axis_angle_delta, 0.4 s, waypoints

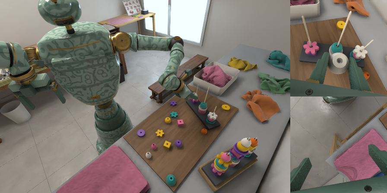R 398 -106 369, 0 0 -100, 0 100 0, 110. L 368 566 193, 1 74 -68, 100 0 2, 35. Base. Camera 867 227 733, -72 10 -68, 22 97 -9

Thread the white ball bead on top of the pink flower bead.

right position: 0.0 0.0 0.0; rotation: -0.35 -0.94 0.04 0.1
left position: -7.1 2.4 4.1; rotation: -0.01 0.14 0.99 5.3; gripper: 2.5
base: 0.0 0.0 0.0
